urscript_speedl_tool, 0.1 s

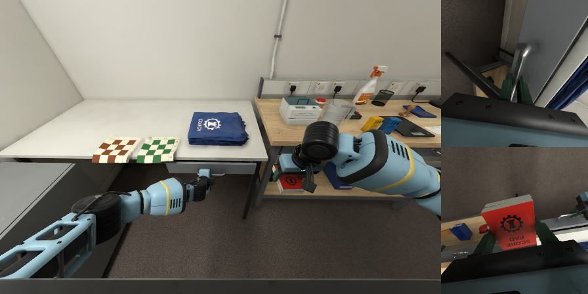R 234 424 311, 1 98 21, -100 1 -1, 73. L -55 642 493, 18 56 81, 1 -82 57, 12. Base. Head 0 42. Camera 1415, 0 67 74, 100 0 0

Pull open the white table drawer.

speedl(in_tool([0.000, 0.000, 0.000, 0.00, 0.00, 0.00]), a=5) # right
rq_move(107) # right
speedl(in_tool([-0.010, -0.037, -0.052, 0.00, 0.00, 0.00]), a=5) # left
rq_move(254) # left
set_base([0.000, 0.000, 0.00])
set_head([0.00, 0.00])
